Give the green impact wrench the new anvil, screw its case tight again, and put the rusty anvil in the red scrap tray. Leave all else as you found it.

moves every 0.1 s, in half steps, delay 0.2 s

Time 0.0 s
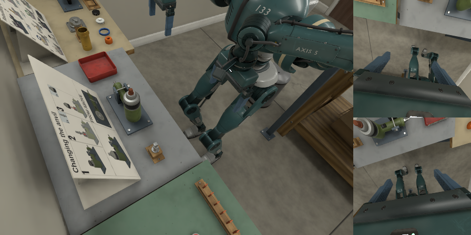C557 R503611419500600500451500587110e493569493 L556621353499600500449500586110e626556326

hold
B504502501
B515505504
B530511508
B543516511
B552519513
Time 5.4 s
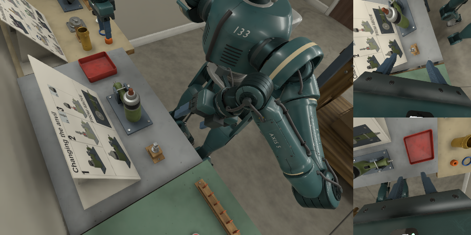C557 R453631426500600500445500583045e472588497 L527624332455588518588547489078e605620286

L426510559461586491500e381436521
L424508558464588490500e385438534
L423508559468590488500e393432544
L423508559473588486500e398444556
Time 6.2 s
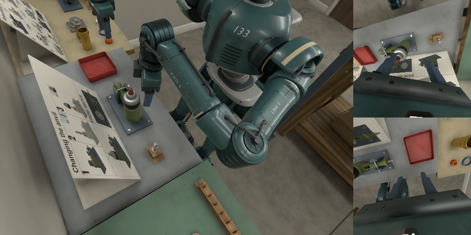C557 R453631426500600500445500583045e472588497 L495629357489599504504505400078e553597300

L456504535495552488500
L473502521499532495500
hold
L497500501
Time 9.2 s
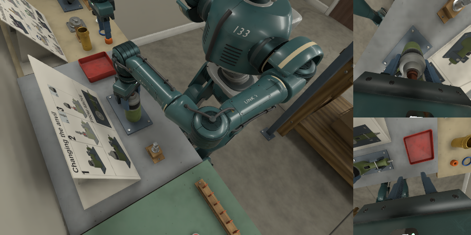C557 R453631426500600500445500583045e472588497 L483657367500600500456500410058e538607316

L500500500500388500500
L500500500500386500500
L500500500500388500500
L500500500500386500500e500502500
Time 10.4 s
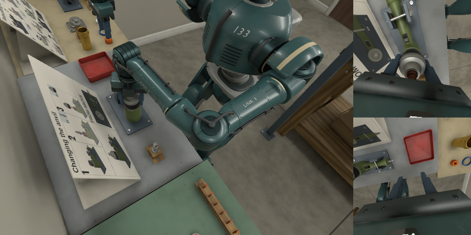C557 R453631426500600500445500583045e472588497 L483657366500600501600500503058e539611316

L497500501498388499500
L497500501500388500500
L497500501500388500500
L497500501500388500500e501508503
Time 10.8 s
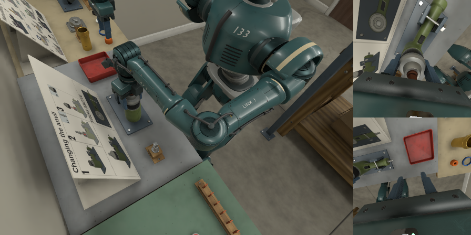C557 R453631426500600500445500583045e472589497 L483657367500600500566500575058e539613317

L497498501500388500500
L496500500500386500500e496494502
L496500500498388499500e499486497
L497500498498386499500
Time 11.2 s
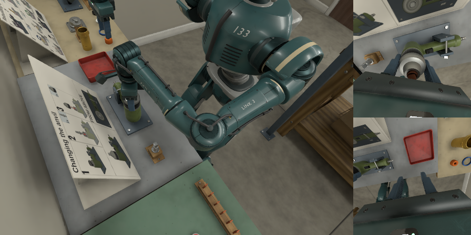C557 R453631426500600500445500583045e472588497 L483657367500600500480500598058e539615317

L497500498498388499500
L497498498498386499500
L498500499498388499500e497490501
L498500499498394499500e498480496
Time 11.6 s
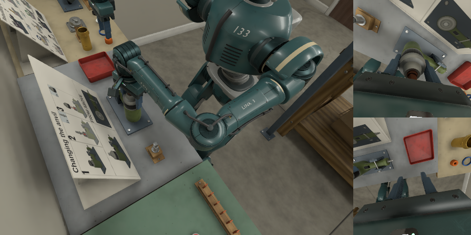C557 R453631426500600500445500583045e472588497 L483657367500600500415499552058e539615317

L498500499498432499500
L498500499498474499500
hold
hold
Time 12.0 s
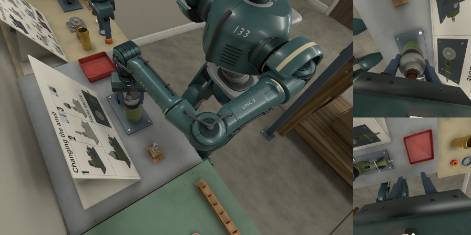C557 R453631426500600500445500583045e472589497 L483657367499600500401499489058e539613317

L498500499498500499510
L498500499498500499508
hold
hold
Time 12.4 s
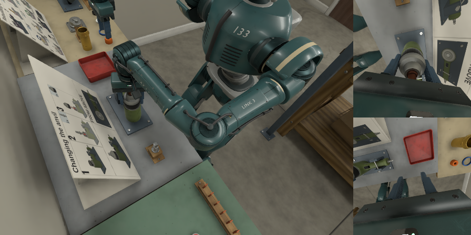C557 R453631426500600500445500583045e472589497 L483657367499600500401499484058e539614317

L501498498501508498500
L501500498501546498500
L500500500500588500500
L500500500502610501500
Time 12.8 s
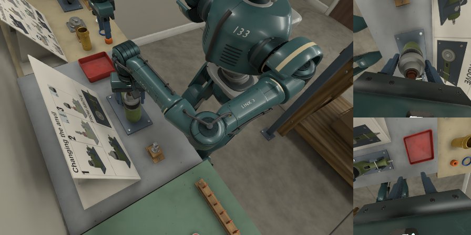C557 R453631426500600500445500583045e472589497 L483657367500600500401500486066e538613317

L500500500502614501500e500486496
L500500500500614500500
L500500500500616500500
L500500500500614500500
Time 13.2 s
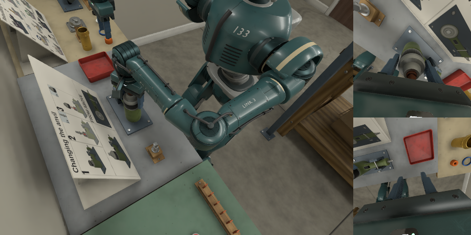C557 R453631426500600500445500583045e472588497 L483656366500600500416500555066e539612316

L500500500500614500500
L500500500500616500500e499486497
L500500500501614498500
L500500500501614498500
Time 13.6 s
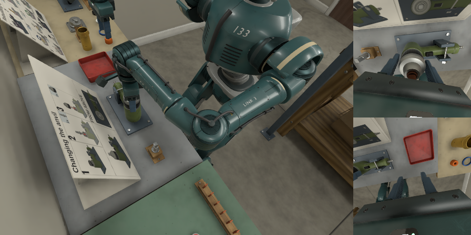C557 R453631426500600500445500583045e472588497 L483656366500600500474500597066e538610316

L500500500500614500500
L500500500500614500500e502490497
L500500500500614500500
L500500500500616500500
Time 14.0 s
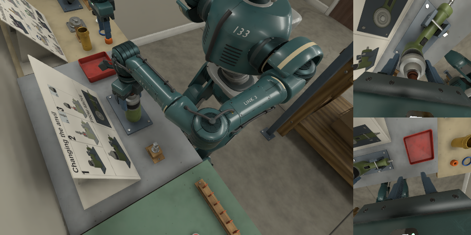C557 R453631426500600500445500583045e472588497 L483656367500600500563500578066e538608316

L501500498500616500500
L501500498500616500500e502492497
L500500500500614500500
L500500500501612498500
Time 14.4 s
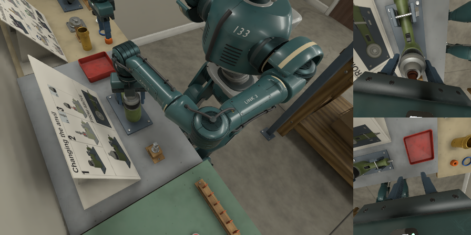C557 R453631426500600500445500583045e472588497 L483656366500600500600500505066e538607316

L500500500503614499500
L500500500502616501500e502492497
L500500500502614501500
L500500500500612500500
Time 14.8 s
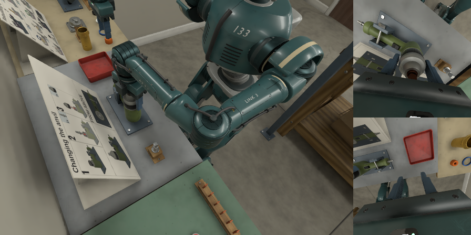C557 R453631426500600500445500583045e472588497 L483657366500600500571500429066e538606315

L500502500500606500500
L500500500500568500500
hold
L500500500500504500500
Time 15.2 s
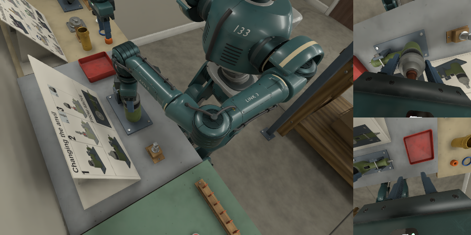C557 R453631426500600500445500583045e472588497 L483657366500600500497500400066e538604315

L500500500500500500460
L500500500500500500460
L500500500500500500460
L499500497500500500490
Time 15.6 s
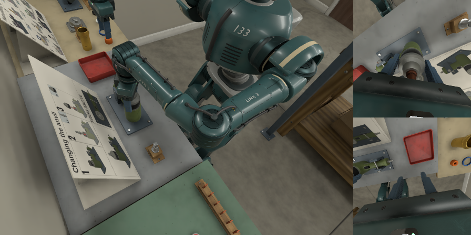C557 R453631426500600500445500583045e472588497 L483657366500600500486500401061e538604315

L499500497500492500490
L499500497500452500490e502496497
L499500497500410500500
L499500497498390499500
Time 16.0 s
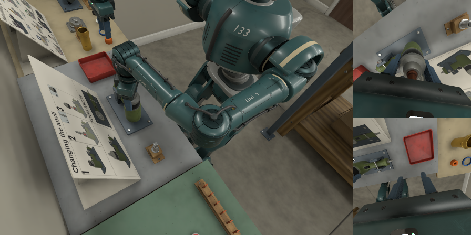C557 R453631426500600500445500583045e472588497 L483657367500600500487500401058e538605315

L499500497498384499500
L499500497498384499500e500500500
L499500497498384499500
L499500497498384499500
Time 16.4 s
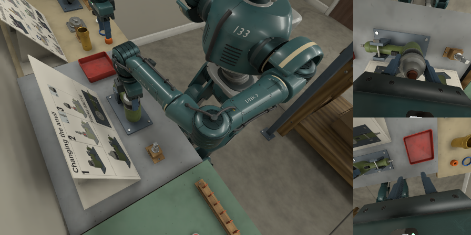C557 R453631426500600500445500583045e472588497 L483657367500600501556501417058e538605315

L499500497498382499500
L499500497498382499500
L499500497498384499500e499500502
L499500497498384499500
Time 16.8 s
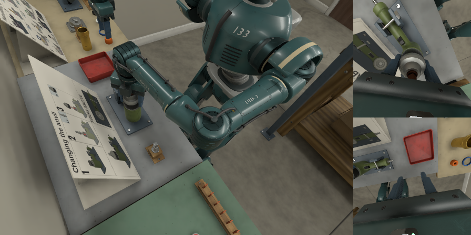C557 R453631426500600500445500583045e472589497 L483656367499600501599501485058e539606315

L499500497499382497500
L499500497499386497500
L499500497499386497500
L499500497499384497500e499502502
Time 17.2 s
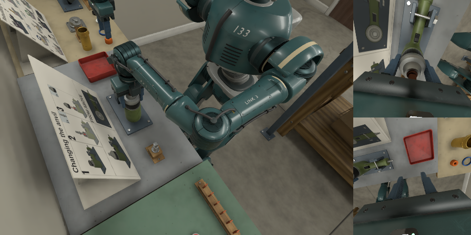C557 R453631426500600500445500583045e472588497 L483656367499600500576501564058e539607315

L499500497500384500500
L499500497500382500500
L499500497500384500500
L499500497500384500500
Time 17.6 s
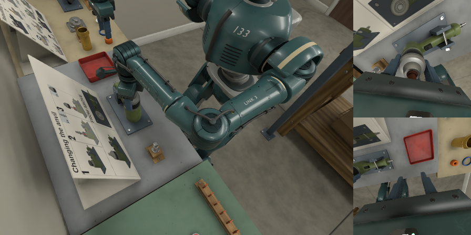C557 R453631426500600500445500583045e472588497 L483656367500600500504500600058e539608316

L499500497500386500500e499504502
L499498497500384500500
L499498497500384500500
L499498497498384499500
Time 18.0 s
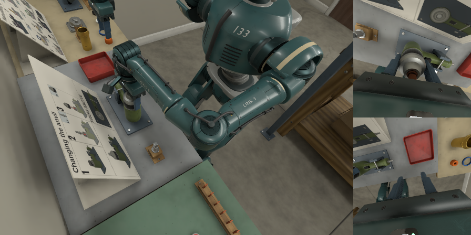C557 R453631426500600500445500583045e472588497 L483656367500600500436500577058e539611316

L499498497498392499500
L499500497498430499500
hold
hold
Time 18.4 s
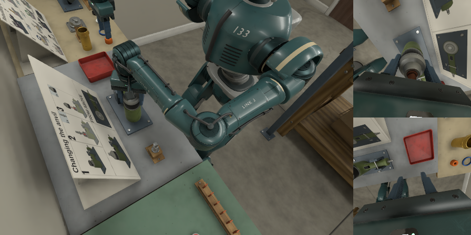C557 R453631426500600500445500583045e472588497 L483656367500600500400500497058e539613317

hold
L499500497500500500510
L499500497500500500508
hold
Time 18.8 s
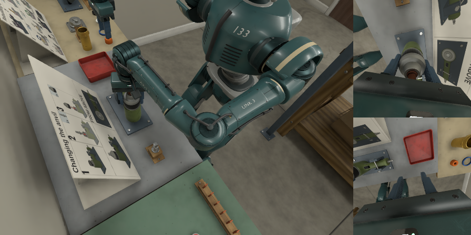C557 R453631426500600500445500583045e472588497 L483656367500600500401500485058e539614317

hold
L500498500498524499500
L500500500500568500500e499488497
L500500500500602500500
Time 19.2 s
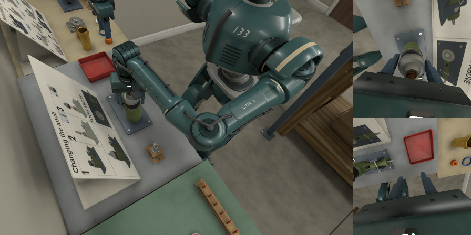C557 R453631426500600500445500583045e472588497 L483656366500600500401500486066e539614317

L500500500500612500500
L502500501501614498500
L500500500501616498500e499484497
L500500500500614500500
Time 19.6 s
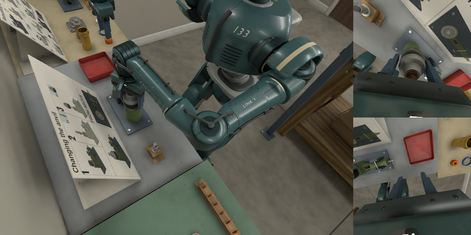C557 R453631426500600500445500583045e472588497 L483656366500600500416500555066e539612316

L500500500500614500500
L500500500502616501500
L498498499502614501500
L500500500500614500500e498486499
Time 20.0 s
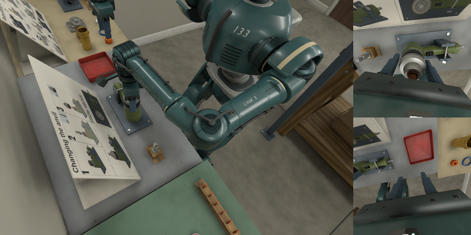C557 R453631426500600500445500583045e472588497 L483656366500600500485500599066e538609316

L500500500498614499500
L500500500500614500500
L500500500501614498500
L500500500500614500500
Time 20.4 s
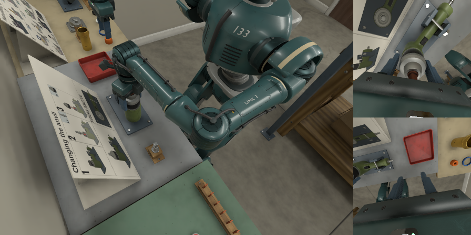C557 R453631426500600500445500583045e472588497 L483656366500600500563500578066e538607315

L500500500500614500500e501492498
L500500500500616500500
L500500500500614500500
L500500500500614500500
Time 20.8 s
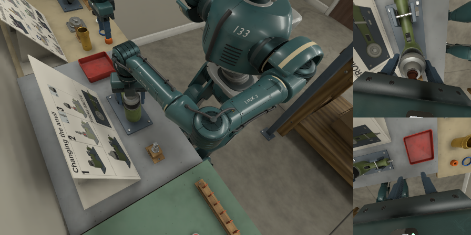C557 R453631426500600500445500583045e472588497 L483656366500600500600500505066e538606315

L500500500501614498500e502490497
L500500500501614498500
L500500500502612501500
L500500500502614501500
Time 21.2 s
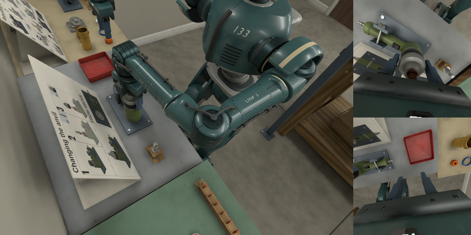C557 R453631426500600500445500583045e472588497 L483656366500600500571500429066e538605315

L500500500500614500500e501490498
L500500500500590500500
L500500500500544500500
hold
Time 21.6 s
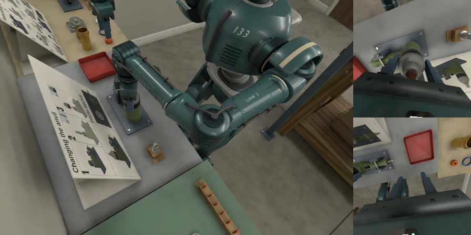C557 R453631426500600500445500583045e472588497 L483656366500600500497500400066e538604315

L500500500
L500500500500500500460
L500500500500500500460
L500500500500500500460
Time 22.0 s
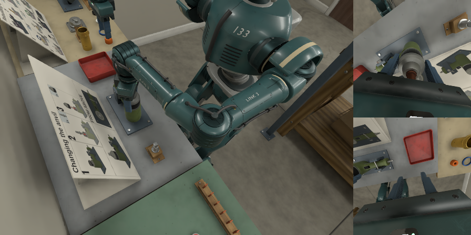C557 R453631426500600500445500583045e472588497 L483656366500600500486500401064e538603315

L499500497500500500490
L499500497500474500490
L499500497500430500490
L499500497500396500500
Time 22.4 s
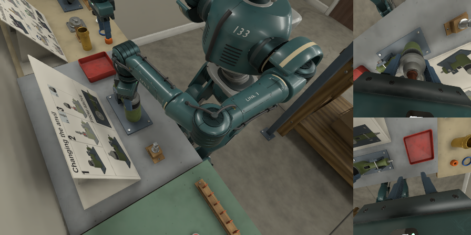C557 R453631426500600500445500583045e472588497 L483656367500600500487500401057e538603315

L499498497500384500500
L499498497500384500500e501498498
L499498497498384499500
L499498497498384499500
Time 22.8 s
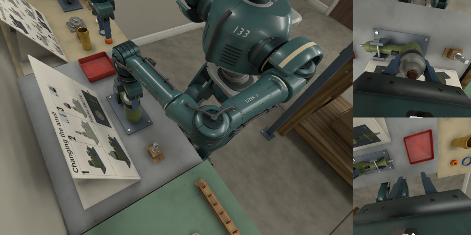C557 R453631426500600500445500583045e472588497 L483656367500600500556500417057e538605315

L499498497498384499500
L499498497498384499500
L499498497498384499500
L499498497498386499500e499502502
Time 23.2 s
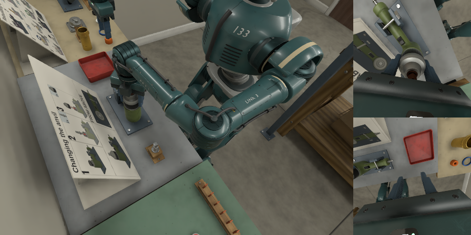C557 R453631426500600500445500583045e472588497 L483656367500600501599500486057e539605315

L499498497498384499500
L499498497498386499500
L499498497498384499500e499502502
L499498497498384499500
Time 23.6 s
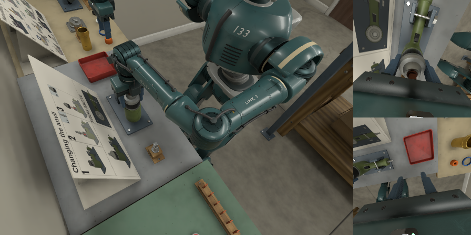C557 R453631426500600500445500583045e472588497 L483656367499600500577500564057e539607315

L499498497498384499500
L499498497500386500500
L499498497500386500500e499504502
L499498497500386500500
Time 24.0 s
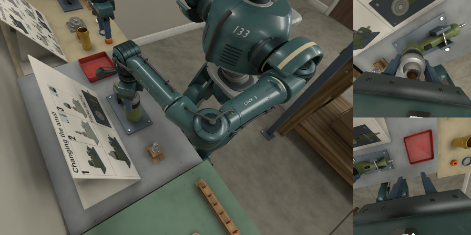C557 R453631426500600500445500583045e472588497 L483656367500600500504500600057e539608316

L499498497500384500500
L499498497498384499500
L499498497498384499500e498504503
L499498497498384499500
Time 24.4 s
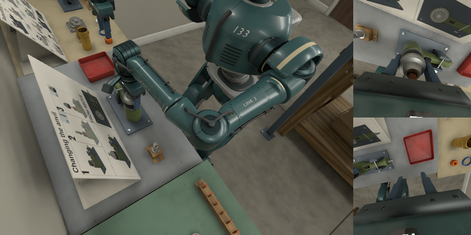C557 R453631426500600500445500583045e472588497 L483656367500600500437500578057e539610316

L499498497498384499500
L499498497498410499500
L499498497498454499500
hold
